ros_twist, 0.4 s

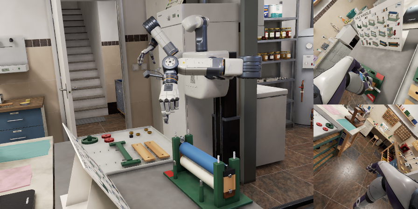R 193 -596 380, 0 0 -100, 100 0 0, 96, tips 15 -12 123, 21 106 124, 4 106 125, -13 107 122, -28 104 102. L 506 493 221, 0 -1 -100, -51 -86 0, 4, tips 16 -32 124, 16 -57 125, 7 -45 63, -10 -43 55, -22 -42 51. Base. Camera 914 1488 501, -34 -92 -20, -93 36 -6

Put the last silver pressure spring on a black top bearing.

right_twist: {linear: {x: 0.000, y: 0.000, z: 0.000}, angular: {x: 0.00, y: 0.00, z: 0.00}}
right_gripper: {position: 0.096}
right_thumb: {thumb_x: 0.000, thumb_y: 0.000, thumb_z: 0.000}
right_index: {index_x: 0.000, index_y: 0.000, index_z: 0.000}
right_middle: {middle_x: 0.000, middle_y: 0.000, middle_z: 0.000}
right_ring: {ring_x: 0.000, ring_y: 0.000, ring_z: 0.000}
right_little: {little_x: 0.000, little_y: 0.000, little_z: 0.000}
left_twist: {linear: {x: -0.048, y: 0.300, z: 0.006}, angular: {x: 0.01, y: -0.01, z: 0.53}}
left_gripper: {position: 0.000}
left_thumb: {thumb_x: 0.000, thumb_y: 0.000, thumb_z: 0.000}
left_index: {index_x: 0.000, index_y: 0.000, index_z: 0.000}
left_middle: {middle_x: 0.000, middle_y: 0.000, middle_z: 0.000}
left_ring: {ring_x: 0.000, ring_y: 0.000, ring_z: 0.000}
left_little: {little_x: 0.000, little_y: 0.000, little_z: 0.000}
cmd_vel: {linear: {x: 0.000, y: 0.000}, angular: {z: 0.000}}
